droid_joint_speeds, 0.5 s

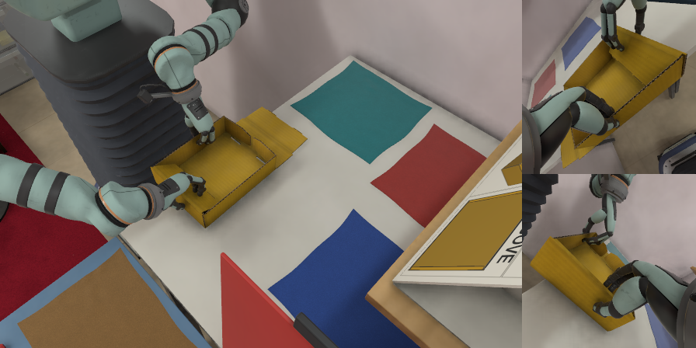R joints 55 46 -74 73 -58 51 77, 475 -117 47, 0 29 -96, 2 96 29, 30, tips 13 18 105, 18 60 105, 3 61 106. L joints 32 13 -54 105 53 -125 113, 364 3 46, -24 -1 -97, -97 -8 24, 0, tips 13 -35 104, 18 -44 105, 5 -46 105. Torso joints 313. Base. Camera 915 -334 780, -42 41 -81, 71 71 -1

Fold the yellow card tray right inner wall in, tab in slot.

[0.17, -0.02, -0.23, 0.04, -0.19, -0.13, 0.34, 0.89, 0.000, 0.015, -0.004, 0.000, -0.007, 0.000, 0.000, -0.001, -0.002, 0.00, 0.00, 0.00, 0.00, 0.00, 0.00, 0.00, 1.00, 0.000, 0.000, 0.000, 0.000, 0.000, 0.000, 0.000, 0.000, 0.000, 0.000, 0.000, 0.000, 0.000]
